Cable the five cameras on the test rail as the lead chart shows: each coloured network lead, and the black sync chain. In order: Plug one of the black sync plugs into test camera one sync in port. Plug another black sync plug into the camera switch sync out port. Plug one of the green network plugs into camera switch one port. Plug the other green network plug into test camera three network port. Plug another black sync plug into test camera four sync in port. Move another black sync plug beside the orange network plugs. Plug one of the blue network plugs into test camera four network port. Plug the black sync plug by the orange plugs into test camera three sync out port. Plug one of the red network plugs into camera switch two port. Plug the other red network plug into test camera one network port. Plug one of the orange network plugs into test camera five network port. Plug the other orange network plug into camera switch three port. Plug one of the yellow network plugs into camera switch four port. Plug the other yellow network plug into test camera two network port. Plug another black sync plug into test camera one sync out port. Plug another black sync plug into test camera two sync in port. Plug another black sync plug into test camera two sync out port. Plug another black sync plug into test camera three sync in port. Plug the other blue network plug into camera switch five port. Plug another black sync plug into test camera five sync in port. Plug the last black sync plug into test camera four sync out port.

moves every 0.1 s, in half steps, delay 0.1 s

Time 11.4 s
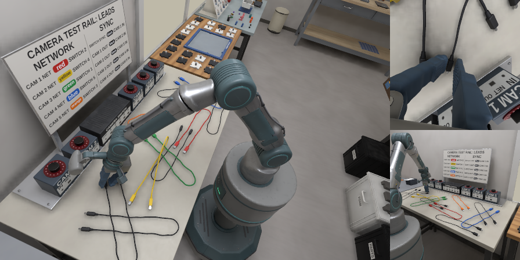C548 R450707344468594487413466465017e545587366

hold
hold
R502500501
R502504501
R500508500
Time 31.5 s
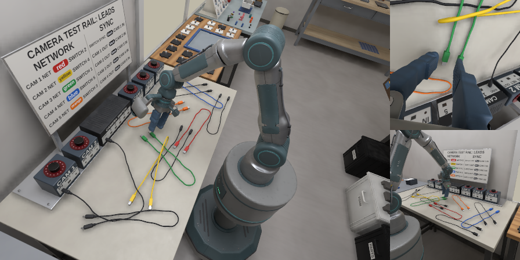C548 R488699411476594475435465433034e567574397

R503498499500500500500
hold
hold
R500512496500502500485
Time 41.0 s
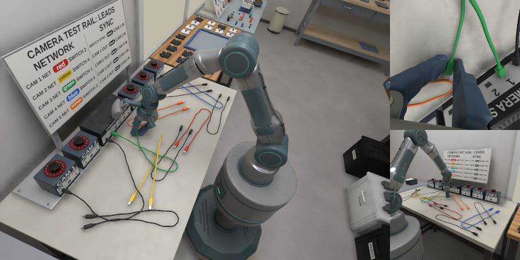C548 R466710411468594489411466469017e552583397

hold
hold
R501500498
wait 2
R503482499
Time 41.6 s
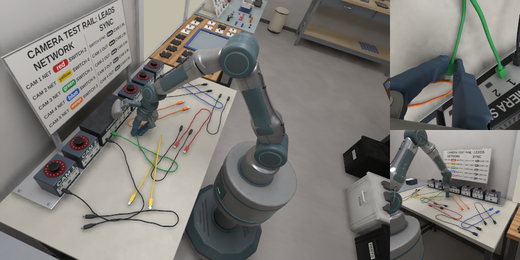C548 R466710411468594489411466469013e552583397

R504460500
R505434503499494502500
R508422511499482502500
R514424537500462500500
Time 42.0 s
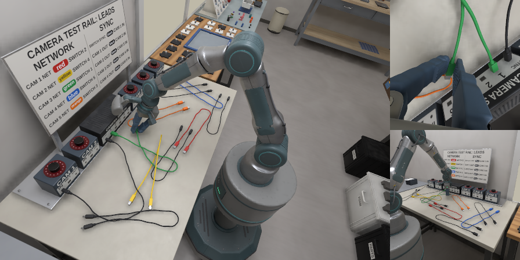C548 R467702412468594488412466468013e556580396

R522434566499446502500
R526458584498438504500
R529482590499436502500
R529500595499436502500
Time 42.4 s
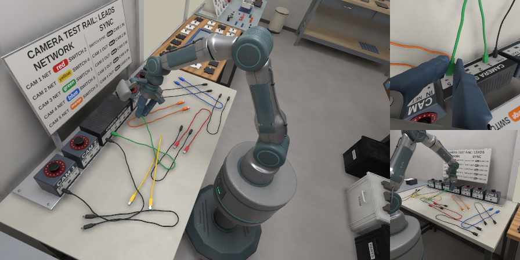C548 R471689424472593477430464438013e561578402

R526512597499438502500
R516530585499450502500
R503544567500468500500
R492546541502484501500
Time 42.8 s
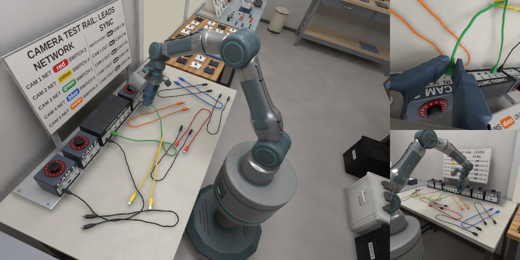C548 R476692445483593466464462415013e555588417

R488540519
R491522504
R498506499
hold
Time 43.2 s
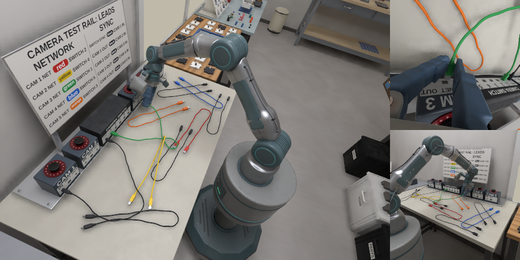C548 R474701451486593465470462412013e550595423

hold
hold
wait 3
R498498499
R495498502499498497500
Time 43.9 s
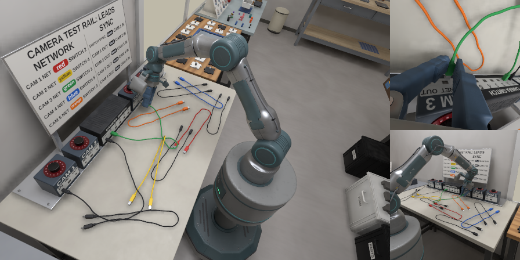C548 R474701451485593465470463412013e550595423

R492498503
R493498501500500500500
R493496501
R495494502
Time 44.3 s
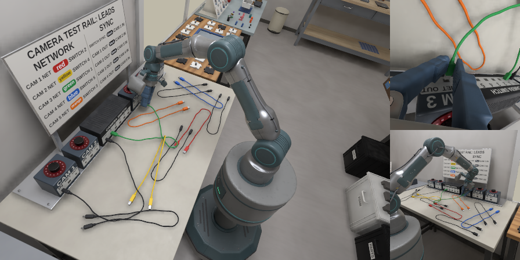C548 R472701451487593465470463412013e548597423

R493496501
R493498501
R490498502
R490498502
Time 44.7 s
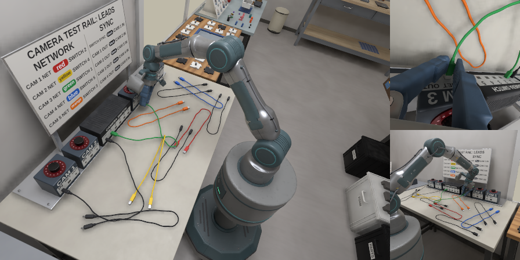C548 R470701452487593465470463412013e547598424

R490498502
R490498502
R487498502
R485498503
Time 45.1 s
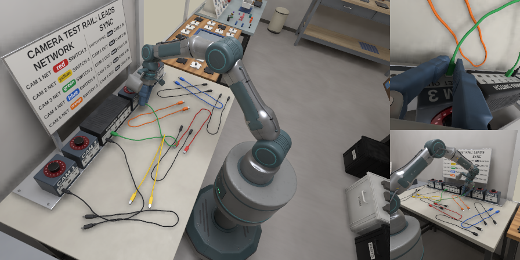C548 R469701452487593465470463412013e546600424

hold
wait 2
R496498500
R500498500501500503510
R500498500501500503504
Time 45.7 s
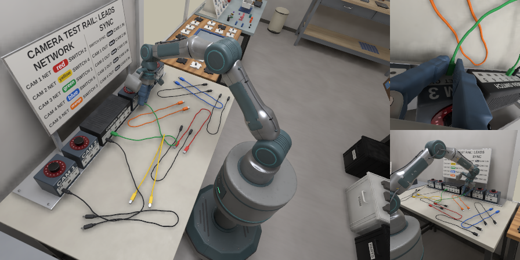C548 R468701453487593465470463412013e546601425

R501494498
R503482499
R508468502500502500512
R527456512500510500500
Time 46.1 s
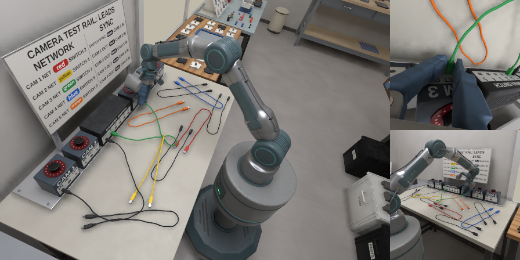C548 R468700453486593465470463412017e546599424

R551454527500520500500
R575466551500540500500
R588484569501558498500
R590496574501566498500
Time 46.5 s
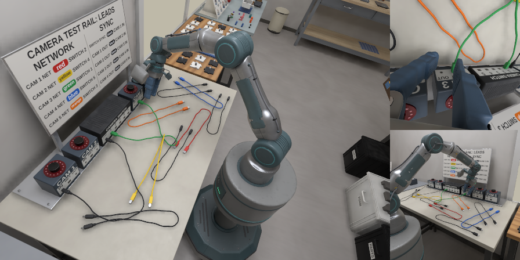C548 R478692459481593468456463419034e556591424

R583498571501568498500
R578500566501570498500
R573500563501570498500
R571498562501570498500
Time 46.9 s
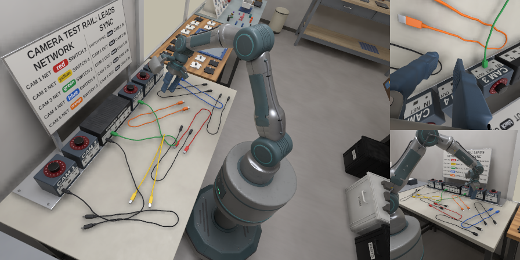C548 R496692475468593481421463452034e570583425

R569498561502570496500
R570498560502570496500
R570498560501570498500
R570500560501572498500
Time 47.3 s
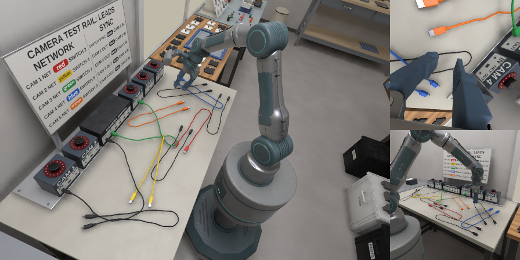C548 R511692489464593500407464499034e579579423

R573500559502572496500
R577500561502570496500
R578498566501570498500
R585500570501570498500
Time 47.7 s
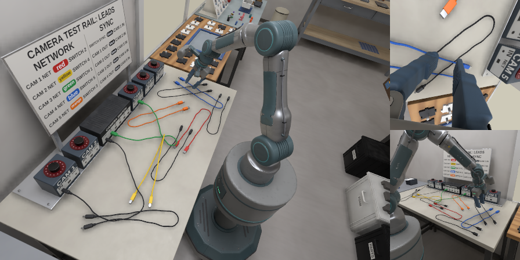C548 R527692502470594518419465548034e585577423

R591502573501568498500
R587508571501560498500
R576516565501550498500
R554528547500532496500
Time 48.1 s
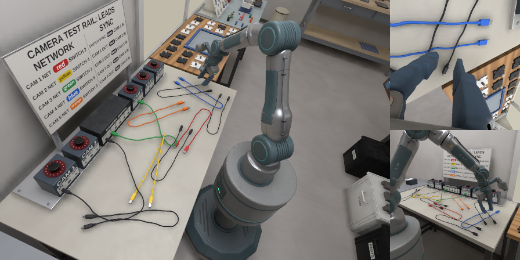C548 R546694517481594529452465581034e588578427

R529534527502516496500
R510524512
R504508502501502498500
hold
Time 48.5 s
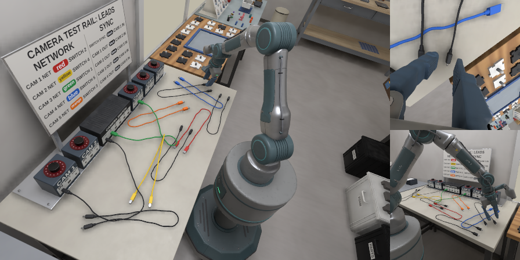C548 R553700525487594532466466588034e588581433

R501496498
R500498500500498500482
R498512499
R494526499502496501500
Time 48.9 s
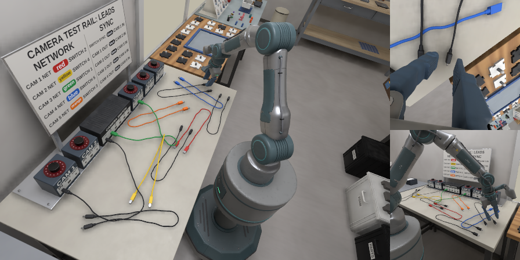C548 R553700525488594532465466588034e588582433

R492528498
R494524499500496500500
R497518501
R501514503
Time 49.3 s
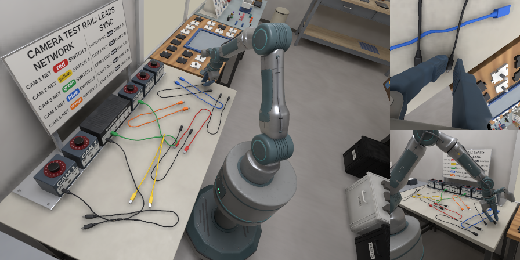C548 R551706525487594531463466587016e587584436

R502510501
R500508500
R501506498
R504504497
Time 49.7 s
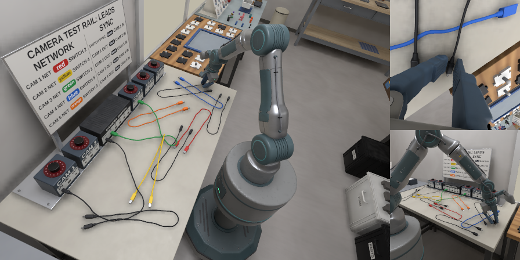C548 R551709525487594531463466586016e586586438

R503502499
R503502499
hold
R503502499500500500484
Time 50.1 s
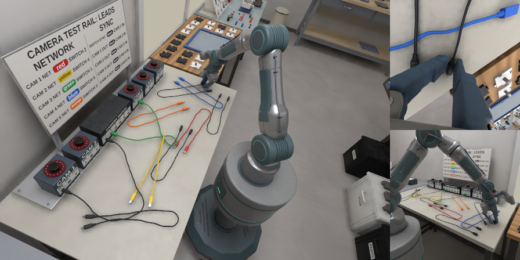C548 R551710525487594531463466586016e586586439

hold
hold
hold
hold
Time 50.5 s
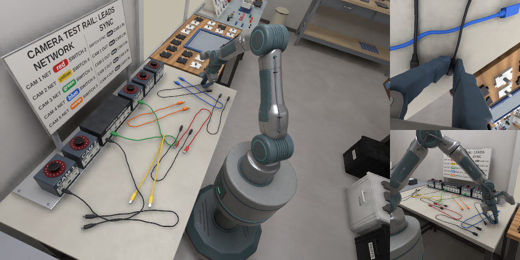C548 R551710525487594531463466586011e586586439

hold
R502480496
R503458495500498500500
R497432492500490500500
R487418486500476500500
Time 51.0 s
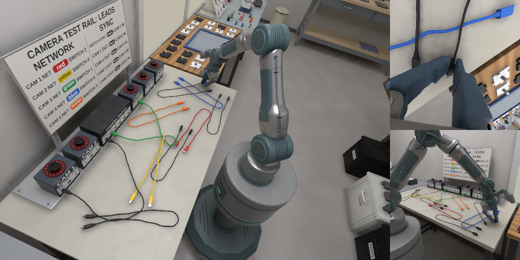C548 R551706525487594531462466586011e587584437

R463420467498456499500
R440436450498438499500
R429462442498430499500
R427484441498428499500
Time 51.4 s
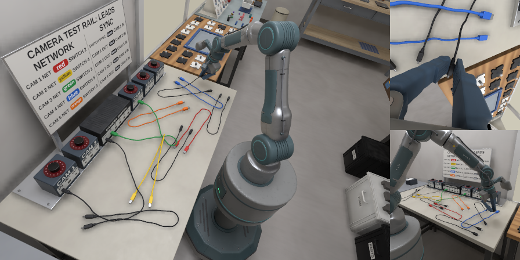C548 R544691519479594526437467571011e588578428

R431496441498428499500
R433498442498430499500
R437498444499430497500
R440498446499428497500
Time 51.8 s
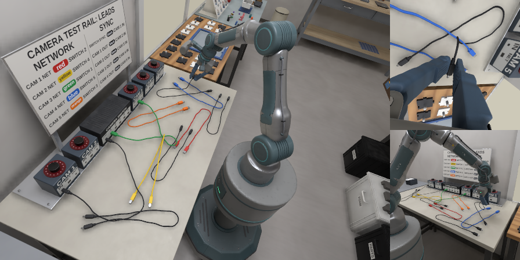C548 R528689507471595512409469529011e584578427

R440498446499428497500
R442500447499430497500
R442498447501430498500
R440498446500430500500
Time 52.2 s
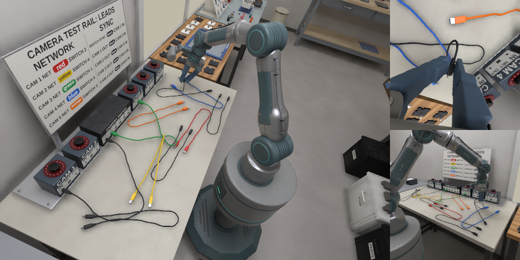C548 R515689495473596496407472478011e578581427

R439498445500430500500
R438500442501430498500
R431502439503430499500
R424508438502432501500
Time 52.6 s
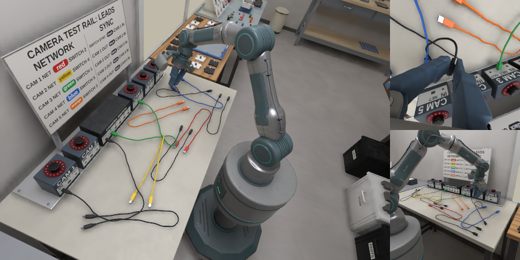C548 R501689484479597484431474432011e569585428

R423526448502442501500
R431544464502456501500
R451550481500476500500
R471544494
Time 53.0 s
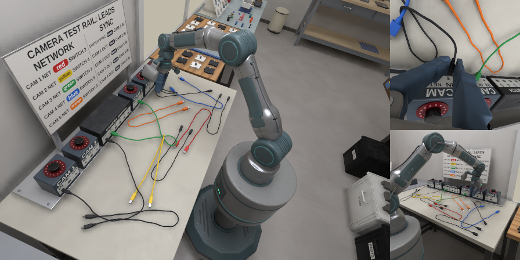C548 R484695473489597479467476409011e556594428

R488524501
hold
R503496499
hold
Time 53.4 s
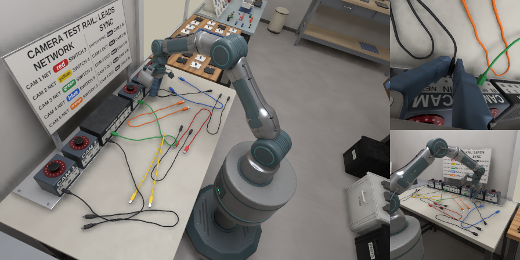C548 R480702473489597478470476408011e552598429

hold
hold
hold
hold
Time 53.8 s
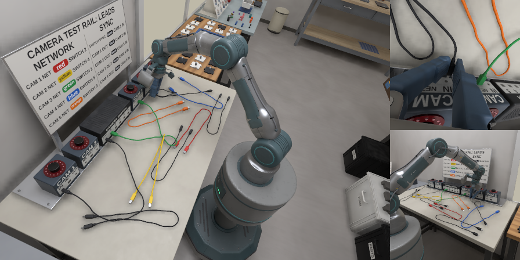C548 R480702473489597478470476408011e552598429

hold
hold
hold
R498496499
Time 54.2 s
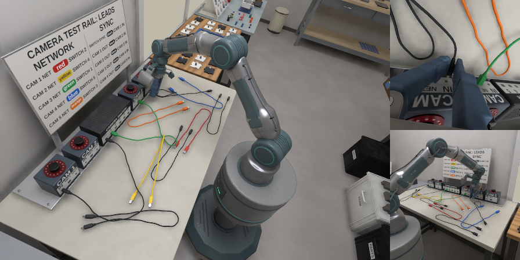C548 R480702473489597478469476408011e552598429

R495496502
R493496501
R493496501
R493496501
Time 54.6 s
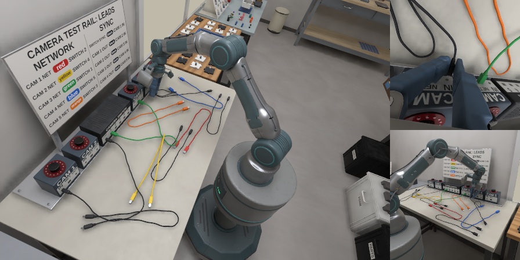C548 R479702473489597478469476408011e551599430

R493498501
R493498501
R490498502
R490498502
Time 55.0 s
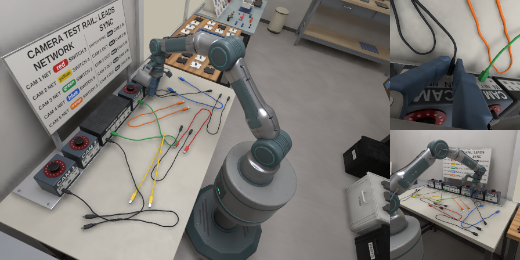C548 R477701474489597478469476408011e550601430

R487498502
R485498503501500503500
R485498503
R490498502
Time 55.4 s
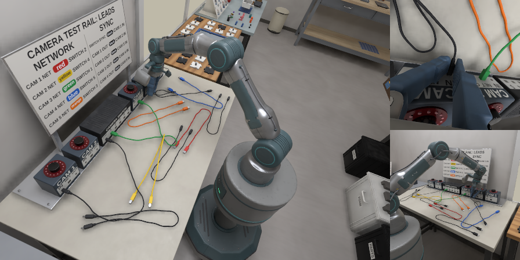C548 R476701474489597478469476408011e549603431

hold
hold
hold
hold
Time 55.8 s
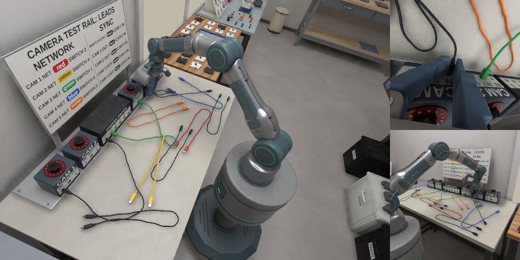C548 R476701474490597478469475408011e548603431

hold
hold
R496498500
R498498499501500503510
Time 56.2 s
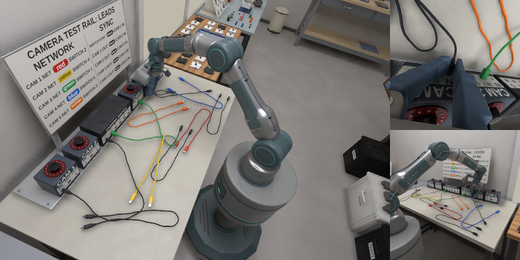C548 R476701474490597478469475408011e548603431

R500496500501500503504
R500494500
R504482497
R509466500502502501519
